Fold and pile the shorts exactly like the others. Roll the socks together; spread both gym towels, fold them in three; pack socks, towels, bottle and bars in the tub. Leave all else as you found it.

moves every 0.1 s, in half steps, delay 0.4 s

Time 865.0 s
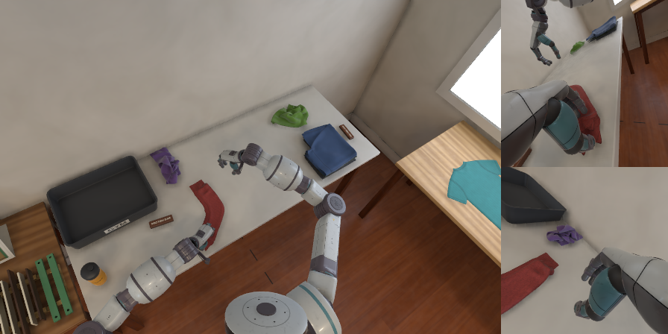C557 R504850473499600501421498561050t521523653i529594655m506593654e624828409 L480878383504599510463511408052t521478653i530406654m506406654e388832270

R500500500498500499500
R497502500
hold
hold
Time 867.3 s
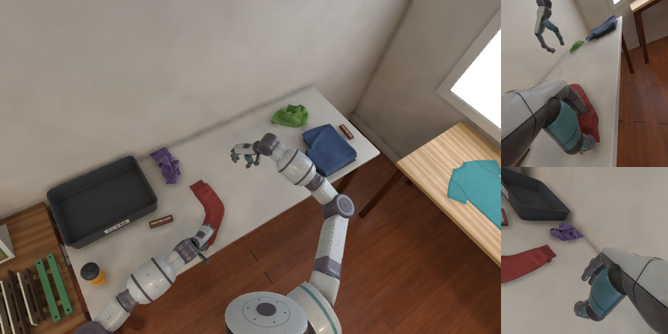C557 R519843478500600500414500552050t521523653i529594655m506593654e632825407 L480880382504599510463510408051t521478653i530406654m506406654e388833270

L500502503498500499500t500496500i500504500m500505500
L500502503t500495500i500504500m500505500
L502500504499500502500t500495500i500504500m500505500
L502500504499500502500t500495500i500504500m500505500
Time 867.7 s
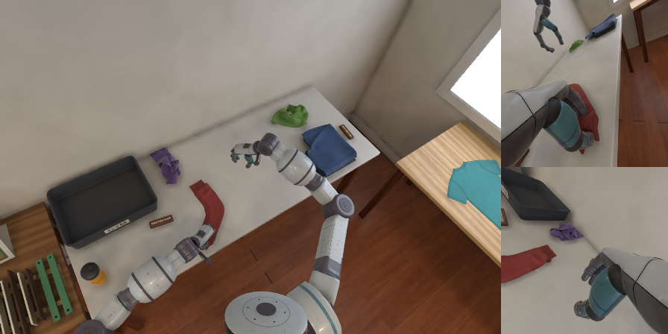C557 R519843478500600500414500552050t521523653i529594655m506593654e632825407 L480880383503600509463509408039t521472653i530411654m506412654e389833271

L502500504t500495500i500504500m500505500
Lt500495500i500504500m500505500
L502500501497500500500t500495500i500504500m500506500
L502500504t500495500i500504501m500506500
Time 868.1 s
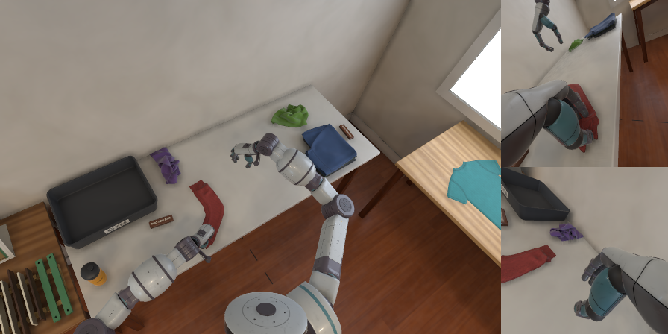C557 R519843478500600500414500552050t521523653i529594655m506593654e632825407 L480880384503600508463508407028t521466654i530416654m506419655e389832273

Lt500495499i500504500m500506499
L500502503t500495500i500505500m500506500
L500502503499500502500t500495500i500506500m500506500
L502500504t500496500i500505500m500505500
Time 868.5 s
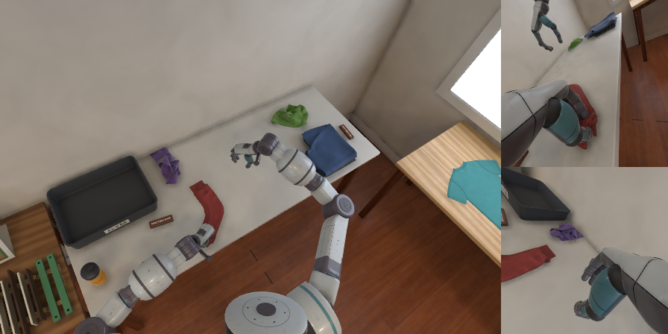C557 R519843478500600500414500552050t521523653i529594655m506593654e632825407 L480880384503600506463507407017t521461654i529421654m506425655e389832274

Lt500494500i500506500m500506500
Lt500494499i500507499m500506499
L500502500t500493499i500507499m500506499
Lt500497499i500508499
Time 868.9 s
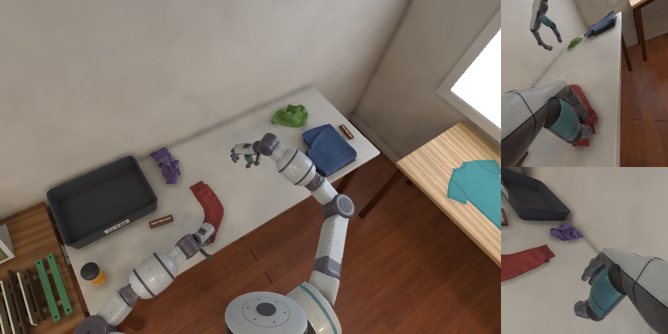C557 R519843478500600500414500552050t521523653i529594655m506593654e632825407 L481880385502600506463506407006t521456654i529427655m506431655e390832275

Lt501492497i500505498
Lt502481494i500512496m501507497
Lt503471490i499516493m501510495
Lt503469488i499519492
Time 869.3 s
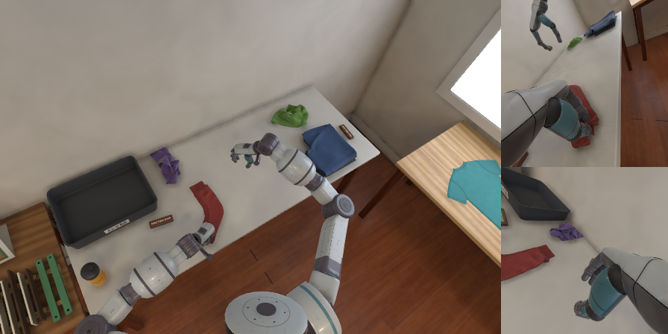C557 R519843478500600500414500552050t521523653i529594655m506593654e632825407 L481880385502600505463506407001t521455654i530431656m505436656e390832276

hold
Lm502510495
Lt503470488
L502500504493498502500
L505496510481498507500
L510492513472500511500
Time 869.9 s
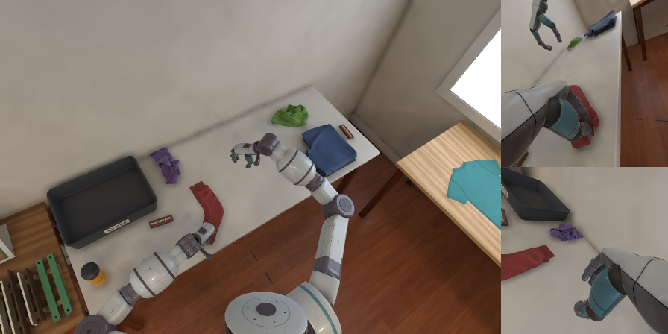C557 R519843478500600500414500552050t521523653i529594655m506593654e632825407 L481880385502600505463506407000t521454654i530433655m505437655e390832276

L511490518471502512500
L510490516472500511500
L507490514475500510500e529464559
L505492512478500510500e528466553
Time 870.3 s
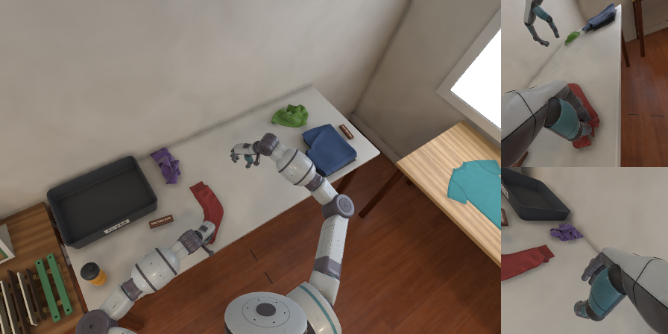C557 R519843477500600500414500552050t521523653i529594655m506593654e632825407 L481880386499600497464496407000t522454654i530433655m507437655e391830280

L505494512478500510500
L507496514478500510500
L507496514479500509500
L505498512479500509500
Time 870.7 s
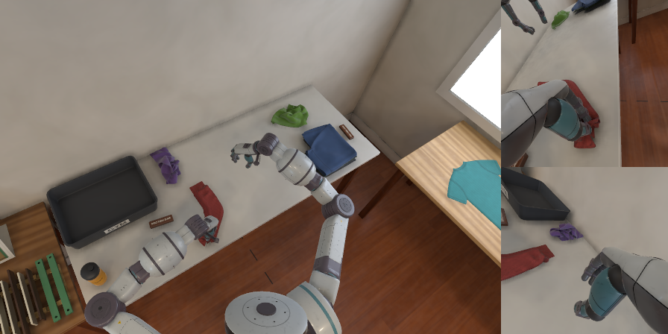C557 R519843478500600500414500552050t521523653i529594655m506593654e632825407 L482878388491597478464476410000t522454654i530433655m507437655e397823294

L505498512477500509500
L505498512477500509500
L507496514478500510500
L507496514478500510500
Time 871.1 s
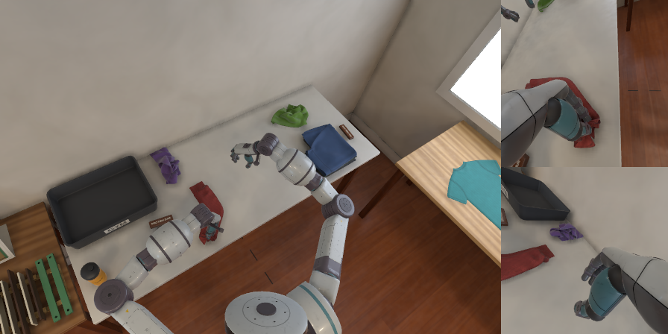C557 R519843478500600500414500552050t521523653i529594655m506593654e632825407 L483877390485592463466460415000t522454654i530433655m507438655e403818304

L507498514479500509500
L504500514478500510500
L505498515475500510500e549484547
L507498516475500510500
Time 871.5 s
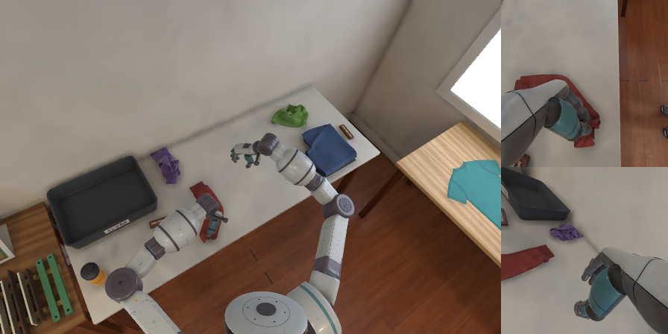C557 R519843478500600500414500552050t521523653i529594655m506593654e632825407 L484876392480583448469444423000t522454654i530434655m507438655e411815314

L508500518474500512500
L508498515474502512500
L508496515477502509500
L508496515479500509500e556488540
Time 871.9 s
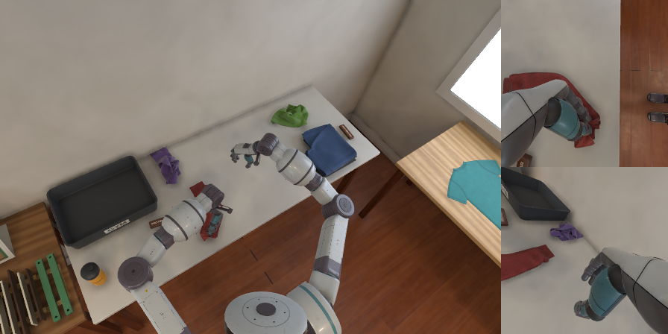C557 R519843478500600500414500552050t521523653i529594655m506593654e632825407 L485875395475571434474430434000t522454654i530434655m507438655e420813323

L507496514478500510500e560474538
L507496511482500508500e551476530
Le524486512
L499500502
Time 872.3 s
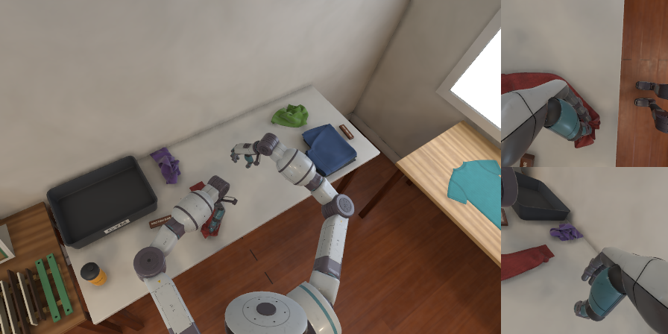C557 R519843478500600500414500552050t521523653i529594655m506593654e632826407 L486874398470556423479417448000t522454654i530434655m507438655e432812333

hold
hold
hold
hold
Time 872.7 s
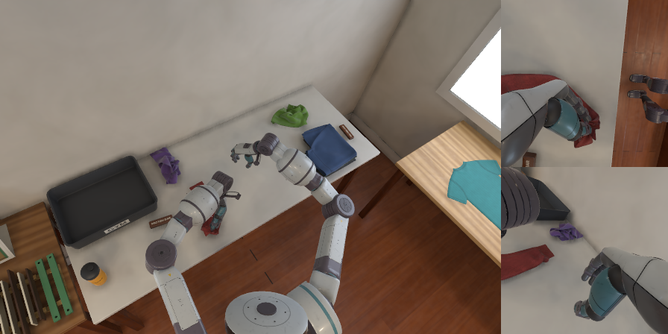C557 R519843478500600500414500552050t521523653i529594655m506593654e632825407 L487873399468547418483412457000t522454654i530434655m507439655e441808339

L500502500
L499502502
hold
hold
